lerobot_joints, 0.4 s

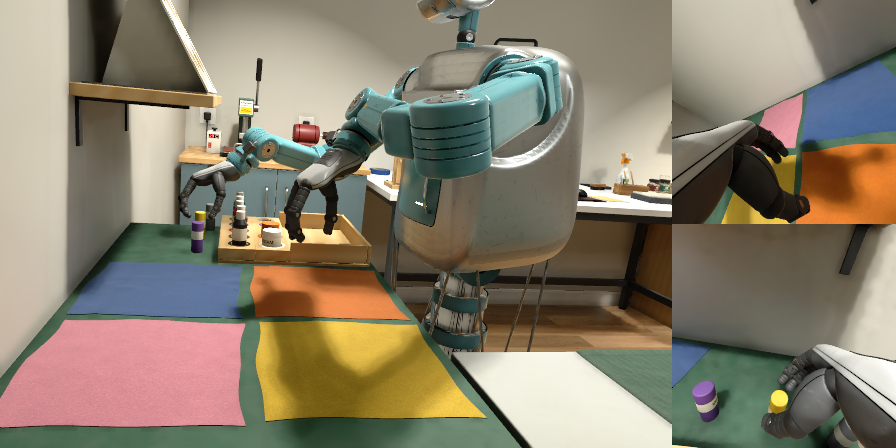R joints 40 36 -38 101 28 -61 71, 589 -182 864, 17 47 -87, 94 -34 0, 44, tips 15 18 124, 21 76 125, 4 77 125. L joints 79 45 -85 139 42 -115 119, 402 203 930, 0 0 -100, -82 -57 0, 60, tips 15 -10 124, 21 -85 125, 4 -84 125. Torso joints 288. Base. Camera 570 1006 1131, -24 -94 -22, -97 23 9
{"right_j1.pos": 40.0, "right_j2.pos": 36.0, "right_j3.pos": -38.5, "right_j4.pos": 100.6, "right_j5.pos": 27.5, "right_j6.pos": -61.2, "right_j7.pos": 71.2, "right_grip.pos": 46, "right_thumb_x.pos": 15.2, "right_thumb_y.pos": 17.5, "right_thumb_z.pos": 124.4, "right_index_x.pos": 21.2, "right_index_y.pos": 76.4, "right_index_z.pos": 125.3, "right_middle_x.pos": 4.1, "right_middle_y.pos": 76.6, "right_middle_z.pos": 125.0, "left_j1.pos": 78.9, "left_j2.pos": 45.2, "left_j3.pos": -85.0, "left_j4.pos": 138.8, "left_j5.pos": 42.5, "left_j6.pos": -115.2, "left_j7.pos": 118.8, "left_grip.pos": 62, "left_thumb_x.pos": 14.9, "left_thumb_y.pos": -9.7, "left_thumb_z.pos": 124.4, "left_index_x.pos": 20.9, "left_index_y.pos": -84.5, "left_index_z.pos": 125.3, "left_middle_x.pos": 4.3, "left_middle_y.pos": -84.3, "left_middle_z.pos": 125.3, "t1.pos": 287.5, "forward.pos": 0.0, "left.pos": 0.0, "turn_left.pos": 0.0}

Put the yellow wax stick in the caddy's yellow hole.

{"right_j1.pos": 39.2, "right_j2.pos": 35.6, "right_j3.pos": -38.6, "right_j4.pos": 99.7, "right_j5.pos": 26.6, "right_j6.pos": -60.0, "right_j7.pos": 71.3, "right_grip.pos": 46, "right_thumb_x.pos": 15.3, "right_thumb_y.pos": 17.4, "right_thumb_z.pos": 124.3, "right_index_x.pos": 21.2, "right_index_y.pos": 76.6, "right_index_z.pos": 125.2, "right_middle_x.pos": 4.3, "right_middle_y.pos": 76.9, "right_middle_z.pos": 125.1, "left_j1.pos": 78.9, "left_j2.pos": 45.2, "left_j3.pos": -85.0, "left_j4.pos": 138.8, "left_j5.pos": 42.5, "left_j6.pos": -115.2, "left_j7.pos": 118.8, "left_grip.pos": 62, "left_thumb_x.pos": 15.1, "left_thumb_y.pos": -9.7, "left_thumb_z.pos": 124.4, "left_index_x.pos": 20.9, "left_index_y.pos": -84.7, "left_index_z.pos": 125.3, "left_middle_x.pos": 4.3, "left_middle_y.pos": -84.1, "left_middle_z.pos": 125.3, "t1.pos": 287.6, "forward.pos": 0.0, "left.pos": 0.0, "turn_left.pos": 0.0}
